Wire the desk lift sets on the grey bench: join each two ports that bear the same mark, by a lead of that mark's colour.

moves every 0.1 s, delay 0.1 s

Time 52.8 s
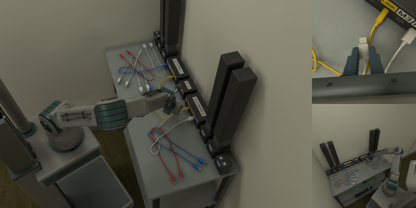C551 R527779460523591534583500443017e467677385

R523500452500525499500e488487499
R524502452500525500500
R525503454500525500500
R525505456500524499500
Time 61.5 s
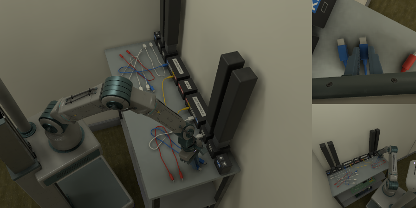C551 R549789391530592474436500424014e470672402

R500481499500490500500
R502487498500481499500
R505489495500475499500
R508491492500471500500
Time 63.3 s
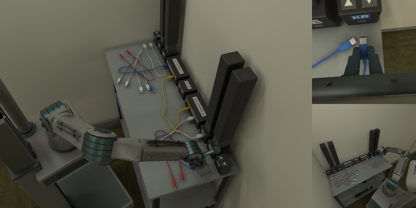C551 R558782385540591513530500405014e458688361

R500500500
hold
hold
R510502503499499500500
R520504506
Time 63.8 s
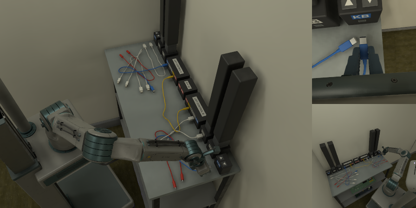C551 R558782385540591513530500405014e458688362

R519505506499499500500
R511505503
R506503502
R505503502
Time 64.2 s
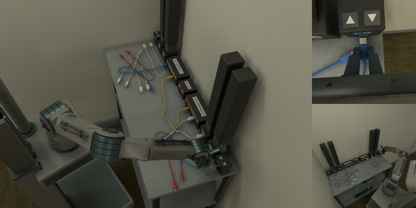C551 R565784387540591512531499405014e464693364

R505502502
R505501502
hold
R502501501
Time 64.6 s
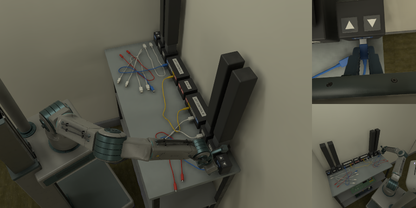C551 R567785387540591512531499405014e466694365

hold
hold
R504500502
R507500503
R511500504
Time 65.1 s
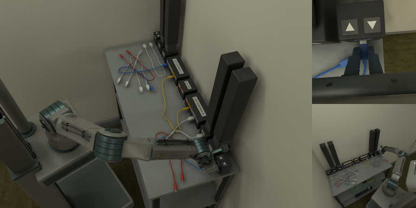C551 R568785388540591512531499405014e466694366

R514500505
R511501504
R510501504
R506501502
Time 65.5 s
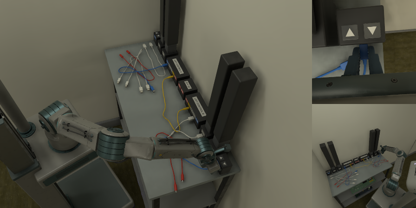C551 R569784388538592511531499405014e468696367

R502501501
R501501500
R500500501
hold
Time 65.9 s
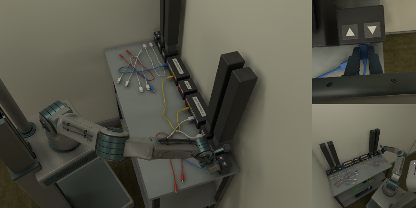C551 R569784388539591512531499405014e467695367

hold
R500500501501500500510
R500500501501500500508
hold
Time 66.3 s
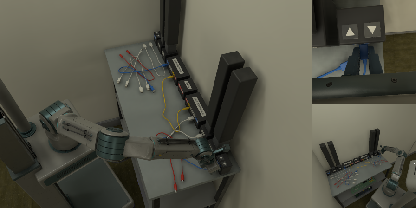C551 R569785388540591512531499405014e467695366

R500500500
hold
hold
R500500501
hold
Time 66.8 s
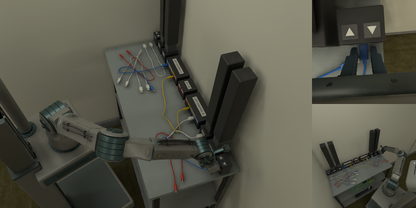C551 R569785388540591512531499405022e467695366

hold
R495489499e493495495
R490479497500501500500
R485478493499511501500
R482484492500523502513
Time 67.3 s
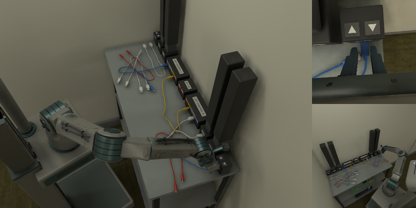C551 R567780387540591512530499405022e464692365

R477489489500532502500
R470494484500536502500
R467497482500537503500e492467532
R467500483501538503500e494475529
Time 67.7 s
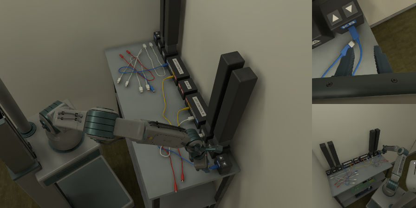C551 R557775382539592495487500401035e459675376

R467502483501538503500e496481526
R467503483501538503500e498485523
R467505483502538502500e500490519
R467507483502538502500e500494514
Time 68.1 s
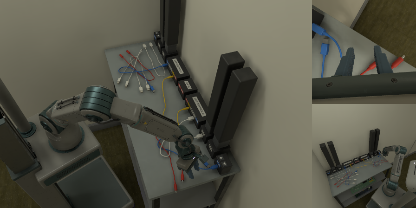C551 R542775375527593477436500423035e457665387

R468508484502538502500e501497509
R470510485502536502500e503500506
R477512488501530501500e505503503
R484512493501523500500
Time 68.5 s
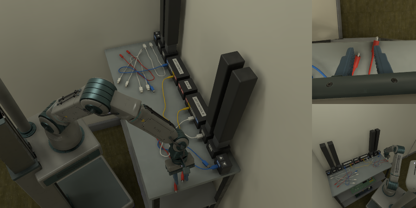C551 R528779368510595470405500470035e458664392

R492507496501513500500
R498502499
R500500500
hold
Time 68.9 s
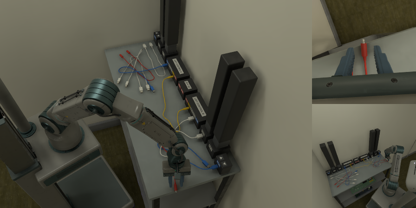C551 R524782366503595469400500492035e459665392

R500501500500500500490
R501509501502500500500
R501517502503501501500
R501517502
R500513501501500500500
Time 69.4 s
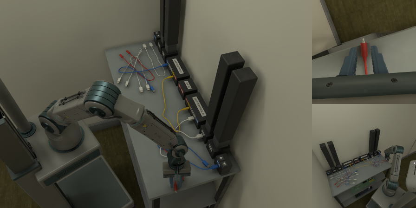C551 R524786366502596472400500492025e461667391

R499508500
R499505499
hold
R500500501
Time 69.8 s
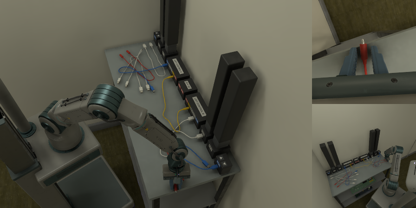C551 R524790366502596472400500492025e463669390

R500500501500500500475
hold
hold
hold
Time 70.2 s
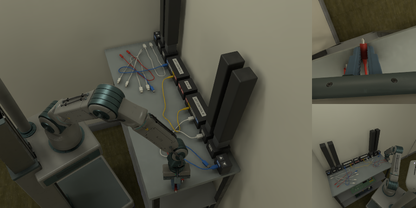C551 R524790366502596472400500492011e463669391

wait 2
R500490500
R499480502500499500500
R494477513500492500500
R489479526500484500500
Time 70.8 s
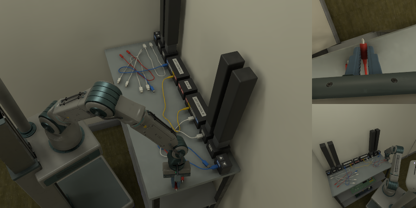C551 R523785367503596472400500490011e461667391

R489484541499479500500e482479514
R493488551499476500500
R496492556500475500500
R498494557500475500500
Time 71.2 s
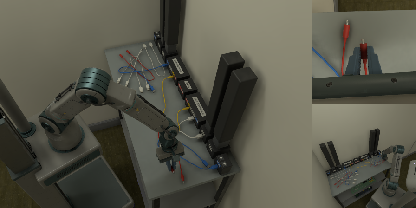C551 R520778386512596474409500458011e454658398

R499496557500474500500
R500498557500475500500
R501498557500475500500e500498512
R502499556500475500500
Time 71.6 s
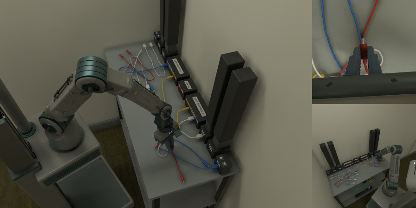C551 R520777411521596480432500427011e451654407

R503500556501475500500
R504501557501475500500
R505501557500475499500
R506502557500475499500
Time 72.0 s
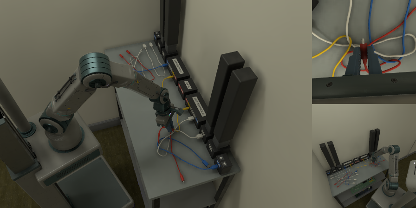C551 R521777436527596489464500407011e454655412

R507503557500474499500e516512508
R508504555501475500500
R512505554501475500500
R514507553501475499500
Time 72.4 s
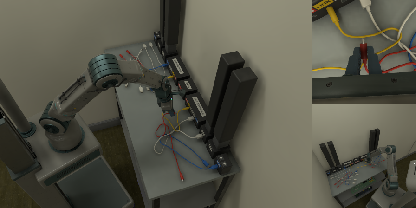C551 R525778461530595501502500400011e460660416

R516509541500480499500
R516509527500485499500
R510506513501492500500
hold
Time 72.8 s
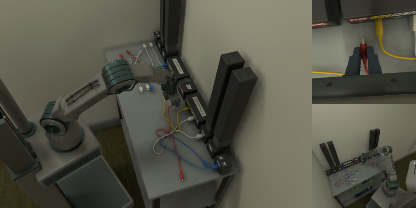C551 R532782477529595509530500405011e470670420

hold
hold
hold
R500500500
R504500501500499501500
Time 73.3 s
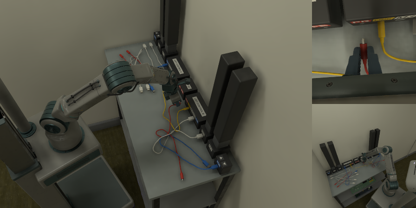C551 R532782477529595509530500405011e471671419

R510501504499498503500
R513504504498498503500e513517497
R511506504
R508506502500500500500
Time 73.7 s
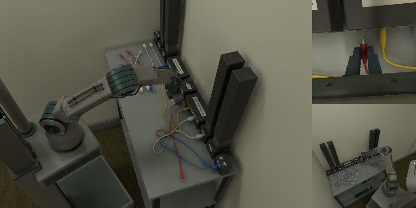C551 R535783478526596508532500405011e474675419

R506504502
R505503502
R505500502
R505499502
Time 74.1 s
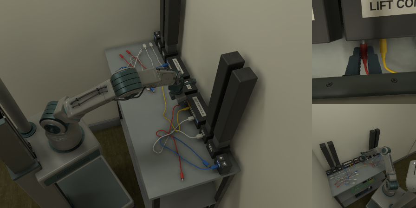C551 R538785479526596508532499405011e476678419

R504500502
hold
hold
R504500502
R506500503
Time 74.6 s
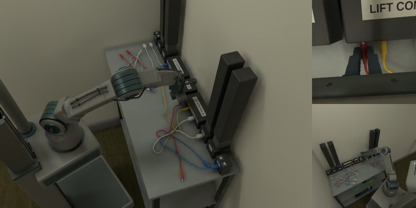C551 R539785479525597508532499405011e477679419

R511500504
R514500505
R514500505
R510500504
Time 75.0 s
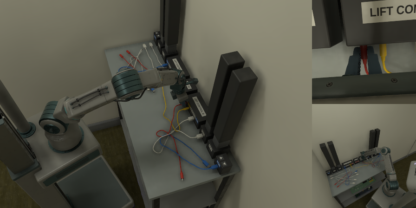C551 R540785479524597507532499405011e478681420

R505500502
R501500501
R499499500
R499499500
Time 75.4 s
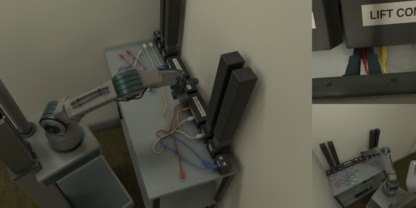C551 R540785480525597508532500405011e478680420

R499499500
R499499500
hold
hold
R499499500500500500510
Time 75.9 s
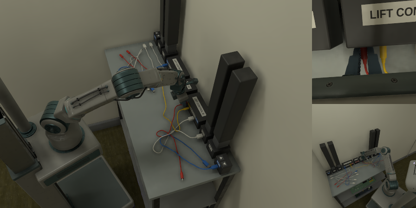C551 R540785480526596508532500405011e477679420

R499499500500500500508
hold
hold
hold
hold
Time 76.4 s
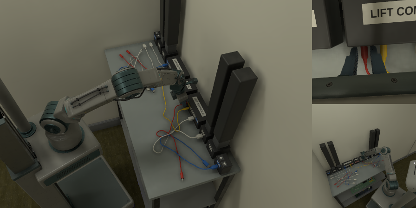C551 R540785480526596508532500405021e477679420

hold
hold
hold
R497489499
R495478495500501500500
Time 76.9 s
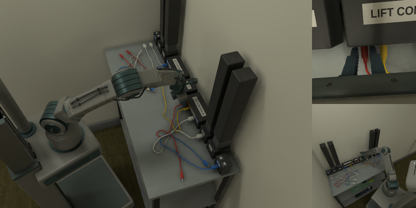C551 R540785480526596508532500405019e477679420

R499476481502508499500
R507482465503516498519e486483481
R513488451504521497500
R515494443505524496500
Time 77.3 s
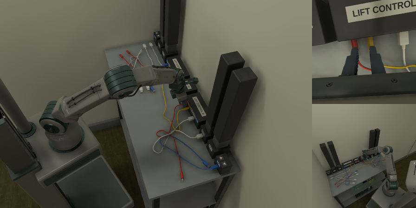C551 R540776472528596507520501402028e472672415

R516497440505525495500
R516499439504525495500e489491487
R516501439503525495500e492494489
R516502439503526494500e494495494
